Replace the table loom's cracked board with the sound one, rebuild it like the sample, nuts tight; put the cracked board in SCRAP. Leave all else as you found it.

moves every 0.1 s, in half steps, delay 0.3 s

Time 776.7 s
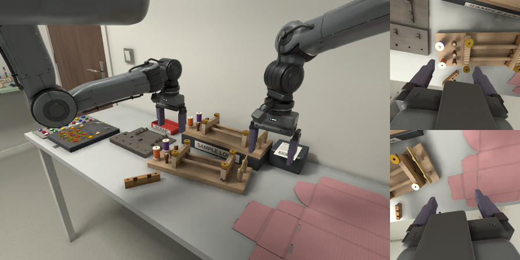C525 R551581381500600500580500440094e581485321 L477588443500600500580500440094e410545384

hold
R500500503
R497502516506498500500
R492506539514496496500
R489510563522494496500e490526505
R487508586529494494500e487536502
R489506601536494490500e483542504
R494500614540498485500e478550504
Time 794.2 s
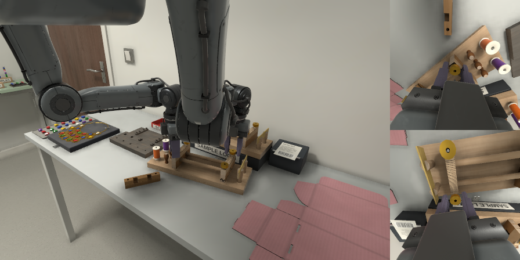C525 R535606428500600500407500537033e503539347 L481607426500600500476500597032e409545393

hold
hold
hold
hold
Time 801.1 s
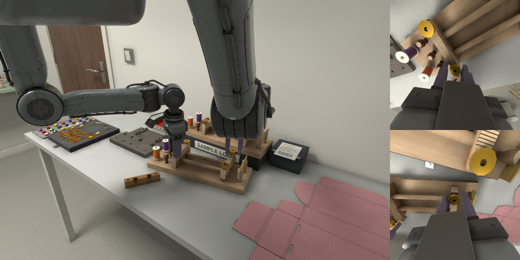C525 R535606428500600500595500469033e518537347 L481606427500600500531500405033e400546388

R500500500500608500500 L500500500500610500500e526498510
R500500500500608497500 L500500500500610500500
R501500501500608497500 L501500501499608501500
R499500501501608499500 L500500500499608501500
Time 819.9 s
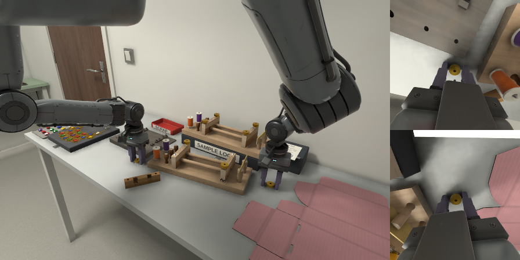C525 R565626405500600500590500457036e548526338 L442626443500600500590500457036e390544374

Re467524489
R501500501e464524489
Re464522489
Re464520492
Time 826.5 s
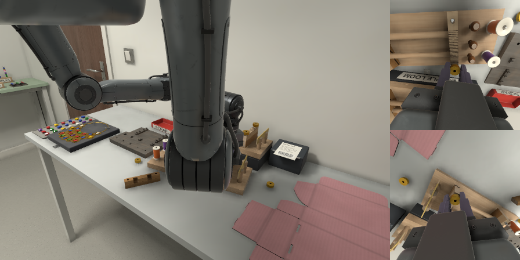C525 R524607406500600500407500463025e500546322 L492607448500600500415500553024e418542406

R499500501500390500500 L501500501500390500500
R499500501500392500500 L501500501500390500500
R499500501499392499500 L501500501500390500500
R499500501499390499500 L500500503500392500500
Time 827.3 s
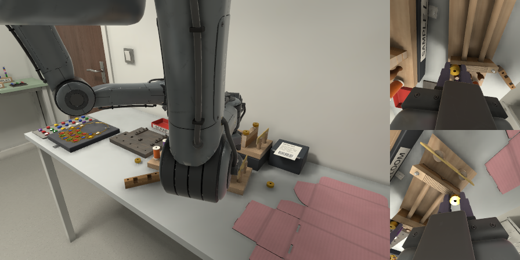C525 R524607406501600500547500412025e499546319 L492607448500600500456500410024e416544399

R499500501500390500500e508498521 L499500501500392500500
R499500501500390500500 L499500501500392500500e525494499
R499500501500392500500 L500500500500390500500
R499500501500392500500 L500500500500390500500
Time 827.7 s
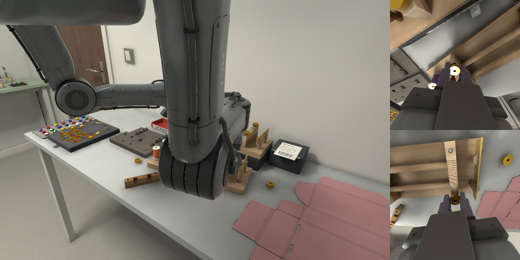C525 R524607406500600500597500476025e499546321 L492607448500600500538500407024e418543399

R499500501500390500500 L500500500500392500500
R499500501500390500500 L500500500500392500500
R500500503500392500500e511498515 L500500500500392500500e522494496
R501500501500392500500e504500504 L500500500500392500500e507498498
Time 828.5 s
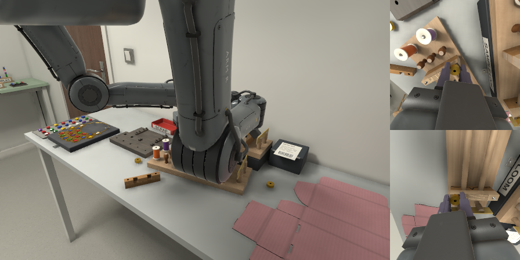C525 R524607406500600500514500599025e503545329 L491607448500600500588500547024e428541398

R501500501500390500500e499500499 L501500499500390500500e504498498
R501500501500392500500e501500499 L503500500500390500500e504500498
R501500501500392500500e503500503 L503500500500392500500e501500499
R501500501500398500510e501500501 L503500500500400500510e500500500
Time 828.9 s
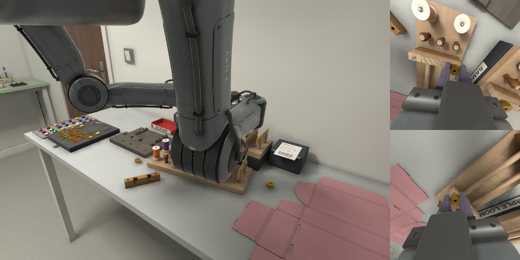C525 R524607406500600500435500576025e503545329 L491607448500600500524500597024e427541398

R501500501500436500508 L503500500500436500508
R501500501500478500500
hold
hold
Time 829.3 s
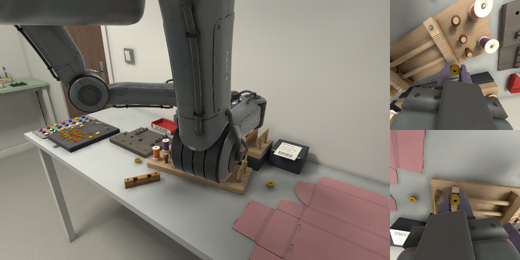C525 R524606406500600500400500506025e504545329 L491606448500600500446500584024e428541398

L499500501500500500500
R499500501500508500500 L499500501500508500500
R500500500500546500500 L500500500500546500500
R500500500500588500500 L500500500500588500500
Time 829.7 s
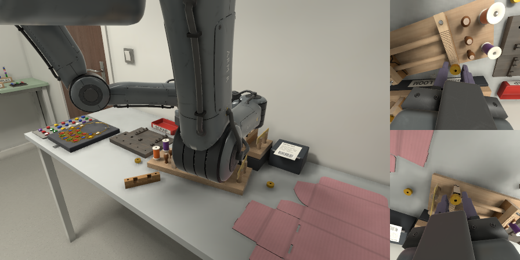C525 R524607406500600500400500496035e504545329 L492606448500600500438500579032e428540398

R499500499500606500500 L497500500500606500500
R499500499501608499500 L499500501500610500500
R500500500501610499500 L501500499499610499500
R500500500500610500500 L501500499499608499500
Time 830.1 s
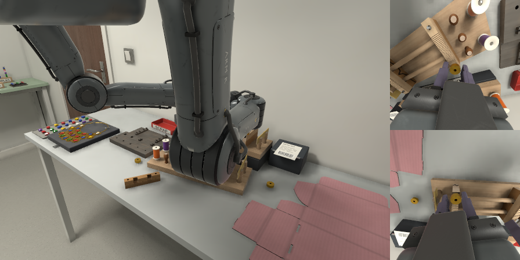C525 R524606406500600500405500530033e502545327 L492606448500600500468500595032e425541398

R500500500500608500500 L500500500500608500500
R500500500500608500500 L499500501500608500500
R500500500501608499500 L500500500499608499500
R500500500501608499500 L500500500499608499500
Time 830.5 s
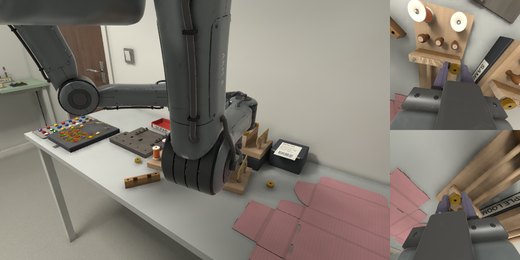C525 R524606406500600500459500591033e500546323 L492606448500600500550500587032e420543399

R500500500500608500500 L500500500501610499500
R500500500500610500500 L500500500501610499500
R500500500500610500500 L500500500500608500500
R500500500500608500500 L500500500499608501500
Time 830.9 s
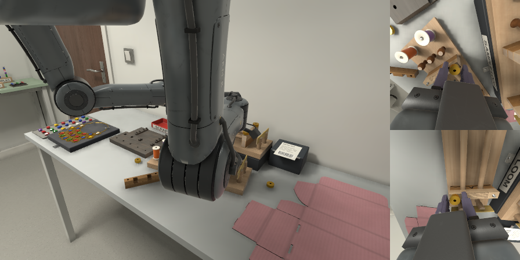C525 R524606406500600500540500592033e499546320 L492606448500600500598500522032e417544399

R501500501500608500500 L500500500500608500500
R501500501500610500500 L501500501500608500500
R500500500500608500500 L500500500500610500500e511494521
R500500500500608500500 L501500501500610500500
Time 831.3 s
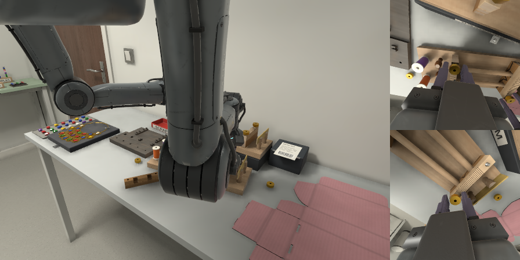C525 R524606406500600500595500532033e499546319 L492606448500600500581500442032e416544400

R500500500500610500500 L499500501500608500500
R500500500500608500500 L500500500499608501500
R500500500500608500500e507498525 L501500499499608501500
R500500500500610500500 L503498500500608500500
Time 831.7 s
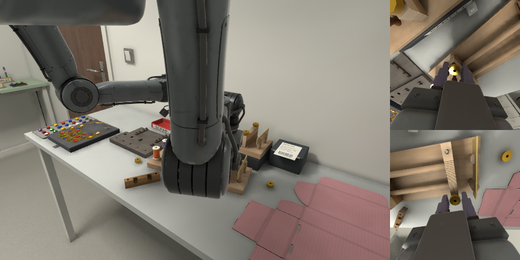C525 R524606406500600500587500451033e500546320 L492606448500600501511501401032e417543404

R500500500500610500500 L500500500500608500500
R500500500500608500500 L499502499500608500500e506488532
R500500500500608500500 L499500501500608500500e504494514
R500500500499608501500e502496515 L500500500499610501500e501498501
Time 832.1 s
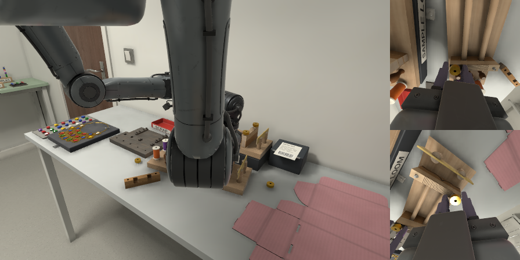C525 R524606406500600501521500402033e501545325 L492606448500600501433501425032e419541411

R500500500499608501500e504498501 L500500500499610501500e501498499
R501500499499610499500e503500497 L501500499500608500500e499500499
R500500500500610500500e500500500 L500500500500608500500e499500499
R500500500500610500500e499500501 L499500499500610500500e500498506
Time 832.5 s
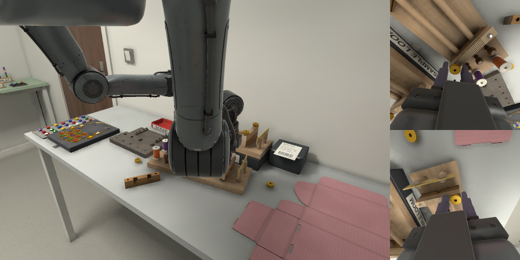C525 R524606406500600500442500419033e501545330 L492606449500600500400500499032e420539415

R500500500500610500500e500500500 L500500500500610500500e500498506
R500500500501602499500e501500499 L500500500500602500500e499500501
R500500500500562500500 L500500500500564500500
R500500500500522500500
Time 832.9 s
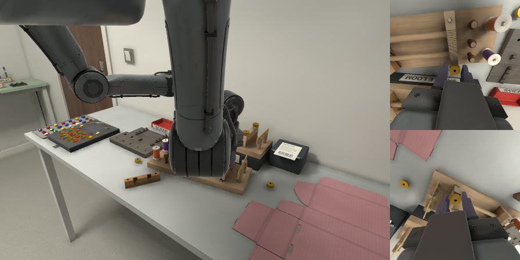C525 R524607406500600500401500489033e501545330 L492606448500600500432500574032e420539415

hold
R499500499500498500467 L500500500500500500467
R499500499
R500500500500500500500
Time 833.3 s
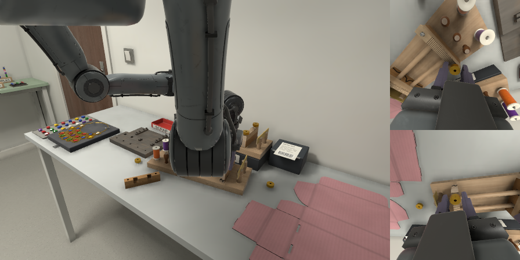C525 R524606406500600500407500537033e501545330 L492606448500600500475500597032e420539416

hold
hold
hold
hold
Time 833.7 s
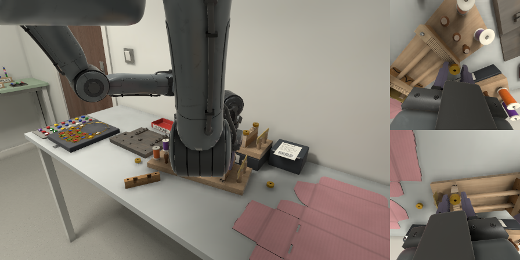C525 R524606406500600500407500537024e501545330 L492606448500600500476500597026e420539416

hold
R500500500500454500500 L500500500500454500500e497510473
R500500500500406500500 L500500500499406499500
R500500500500390500500 L500500500499390499500
R500500500500390500500 L500500500500390500500
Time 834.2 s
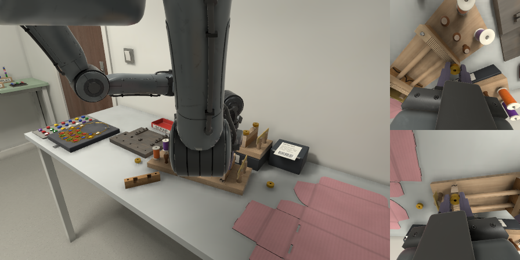C525 R524606406500600500406500533023e501545330 L492606448500600500471500596023e420539416

R500500500500390500500 L500500500500390500500
R500500500500390500500 L500500500499390499500
R500500500500390500500 L499500499499390499500
R500500500500390500500 L499500499500390500500
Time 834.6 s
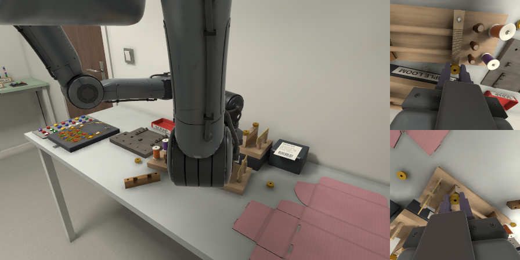C525 R524606406500600500412500453023e501545325 L492606449500600500410500544023e419542408

R500500500500390500500 L499500499500388500500
R500500500500390500500 L500500500499388499500
R500500500500392500500 L500500500499390499500
R500500500500392500500 L500500500500390500500
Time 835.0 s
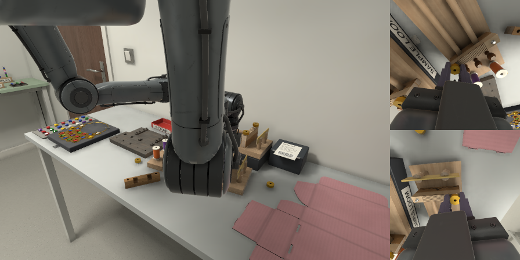C525 R524606406500600500476500403023e500546321 L491606449500600500407500463023e417543403

R500500500500390500500 L500500500500390500500
R500500500500390500500 L501500499500390500500
R500500500500392500500 L501500499500390500500
R500500500500392500500 L501500499500392500500
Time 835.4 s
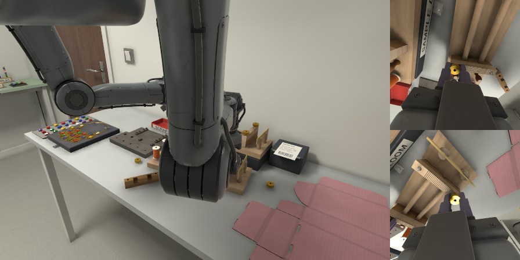C525 R524606406500600500556500417023e499546319 L491606448500600500466500406023e416544400

R500500500500392500500 L501500499500392500500
R501500501500392500500 L501500499500392500500
R501500501500390500500 L500500500500392500500e523494499
R501500501500390500500 L500500500500390500500
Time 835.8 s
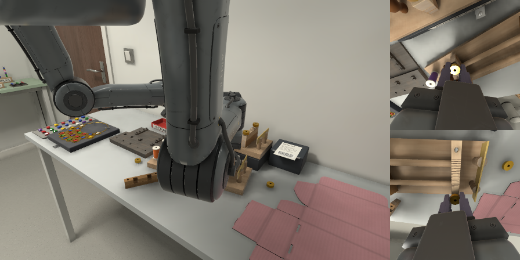C525 R524606406500600500599500487023e499546320 L491606448500600500547500412023e416544399

R501500501500390500500 L503500500500390500500
R501500501500392500500e514498526 L503500500500392500500
R501500501500392500500 L501500501500392500500
R501500501500390500500 L501500501500390500500
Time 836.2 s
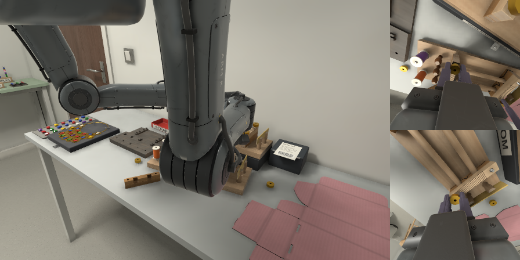C525 R524606406500600500576500565023e500546322 L491606448500600500597500477023e420543399

R501500501500390500500e514496518 L501500501500390500500e517494496
R501500501500392500500e508498510 L501500501500392500500e501500499
R501500501500392500500e504500504 L501500501500392500500e499502499
R501500501500392500500e501502501 L501500501500390500500e499502499
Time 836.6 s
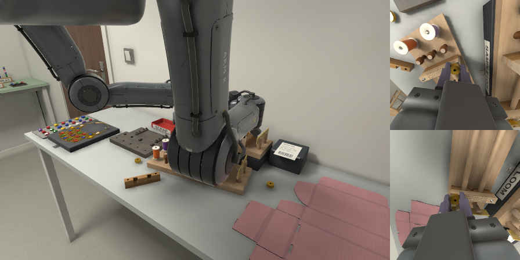C525 R524606406500600500502500600023e502545328 L492606448500600500582500557023e427541398

R501500501500390500500e501502499 L501500501500390500500e499502499
R501500501500390500500e501500501 L500500500500392500500e499502499
R501500501500390500500e501500501 L500500500500390500500e501500499
R501500501500398500510e504500501 L500500500500398500510e504498498
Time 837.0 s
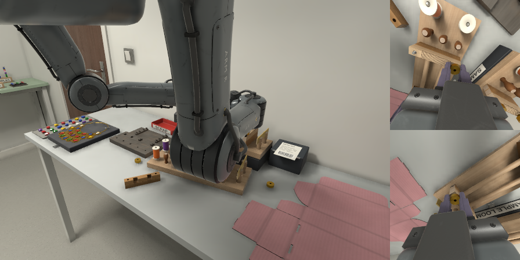C525 R524606406500600500428500569023e503545329 L492606448500600500514500599023e427541398

R501500501500436500500 L500500500500436500500
hold
hold
hold
